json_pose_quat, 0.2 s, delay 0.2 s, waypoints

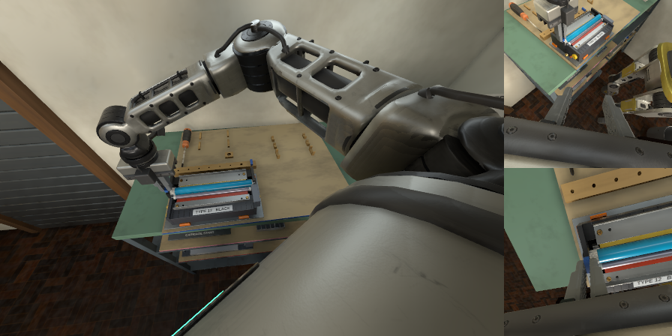R 457 -9 93, 1 0 -100, -50 -87 0, 8. L 340 237 235, 0 -70 -71, -100 -1 0, 48. Base. Head -38 51. Camera 100 -46 499, 50 -38 -78, -61 -79 0
{"right": {"position": [0.457, -0.009, 0.093], "rotation": [0.001, 0.966, -0.258, 0.003], "gripper": 0.008}, "left": {"position": [0.340, 0.237, 0.235], "rotation": [0.268, 0.656, -0.652, 0.269], "gripper": 0.048}, "base": [0.000, 0.000, 0.000], "head": [-0.656, 0.894]}

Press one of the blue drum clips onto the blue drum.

{"right": {"position": [0.457, -0.009, 0.081], "rotation": [-0.001, 0.965, -0.261, -0.001], "gripper": 0.000}, "head": [-0.647, 0.892]}
